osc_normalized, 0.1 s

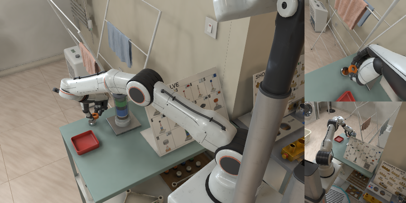R 823 85 66, 1 1 -100, 35 -94 0, 28, tips 22 42 176, 35 93 178, 8 91 176, -15 60 79, -31 59 73. Base. Camera -233 575 1035, 60 -50 -62, -65 -76 -3

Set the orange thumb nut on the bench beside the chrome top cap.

[0.017, 0.020, -0.014, 0.000, 0.000, 0.000, 0.81, 0.000, 0.000, 0.000, 0.000, 0.000, 0.000, 0.000, 0.000, 0.000, 0.000, 0.000, 0.000, 0.000, 0.000, 0.000, 0.000, 0.000, 0.000]
